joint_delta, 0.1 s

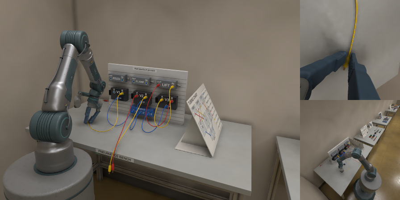R joints -19 33 109 20 51 -50, 456 216 11, -27 19 -94, -76 56 33, 11. Torso joints 75. Base. Camera -523 -722 593, 85 43 -31, 46 -89 3

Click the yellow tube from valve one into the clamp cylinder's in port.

R500502500501499499497 B500500500
